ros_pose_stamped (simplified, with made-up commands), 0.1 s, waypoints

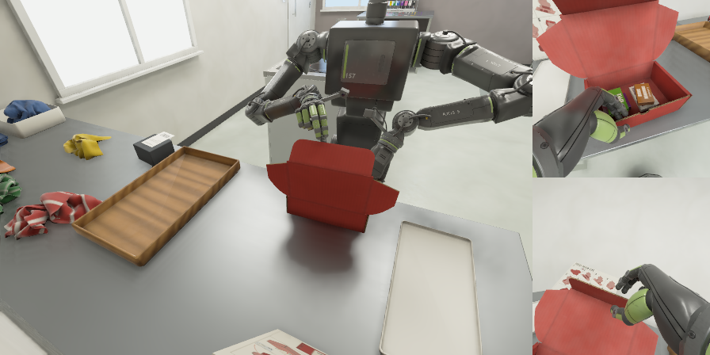R 536 -40 1118, 73 40 -56, 61 0 79, 31, tips 15 24 124, 24 70 125, 6 70 125, -10 40 64, -22 39 59. L 434 42 926, -6 -50 -86, -100 1 6, 14, tips 14 -32 124, 23 -61 125, 6 -62 125, -10 -42 57, -22 -41 51. Base. Camera 1137 88 1450, -72 -35 -60, -40 91 -6
right_pose: {position: {x: 0.5357, y: -0.0396, z: 1.1177}, orientation: {x: 0.557, y: 0.684, z: 0.436, w: 0.178}}
right_gripper: {position: 0.0315}
right_thumb: {thumb_x: 0.0152, thumb_y: 0.0237, thumb_z: 0.1242}
right_index: {index_x: 0.0238, index_y: 0.0699, index_z: 0.1253}
right_middle: {middle_x: 0.0064, middle_y: 0.0704, middle_z: 0.1250}
right_ring: {ring_x: -0.0100, ring_y: 0.0403, ring_z: 0.0640}
right_little: {little_x: -0.0216, little_y: 0.0391, little_z: 0.0585}
left_pose: {position: {x: 0.4340, y: 0.0419, z: 0.9260}, orientation: {x: 0.685, y: -0.680, z: 0.162, w: 0.206}}
left_gripper: {position: 0.0141}
left_thumb: {thumb_x: 0.0143, thumb_y: -0.0319, thumb_z: 0.1244}
left_index: {index_x: 0.0232, index_y: -0.0605, index_z: 0.1249}
left_middle: {middle_x: 0.0057, middle_y: -0.0615, middle_z: 0.1251}
left_ring: {ring_x: -0.0103, ring_y: -0.0421, ring_z: 0.0568}
left_little: {little_x: -0.0217, little_y: -0.0413, little_z: 0.0512}
base: {forward: 0.0000, left: 0.0000, turn_left: 0.000}

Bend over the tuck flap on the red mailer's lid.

right_pose: {position: {x: 0.5227, y: -0.0695, z: 1.1240}, orientation: {x: 0.590, y: 0.683, z: 0.406, w: 0.142}}
right_gripper: {position: 0.0333}
right_thumb: {thumb_x: 0.0153, thumb_y: 0.0230, thumb_z: 0.1240}
right_index: {index_x: 0.0238, index_y: 0.0694, index_z: 0.1254}
right_middle: {middle_x: 0.0063, middle_y: 0.0708, middle_z: 0.1249}
right_ring: {ring_x: -0.0099, ring_y: 0.0402, ring_z: 0.0658}
right_little: {little_x: -0.0209, little_y: 0.0387, little_z: 0.0582}
left_pose: {position: {x: 0.4361, y: 0.0564, z: 0.9465}, orientation: {x: 0.683, y: -0.681, z: 0.161, w: 0.209}}
left_gripper: {position: 0.0239}
left_thumb: {thumb_x: 0.0153, thumb_y: -0.0267, thumb_z: 0.1244}
left_index: {index_x: 0.0232, index_y: -0.0666, index_z: 0.1253}
left_middle: {middle_x: 0.0066, middle_y: -0.0666, middle_z: 0.1251}
left_ring: {ring_x: -0.0104, ring_y: -0.0411, ring_z: 0.0614}
left_little: {little_x: -0.0212, little_y: -0.0388, little_z: 0.0593}
base: {forward: 0.0005, left: 0.0009, turn_left: 0.000}
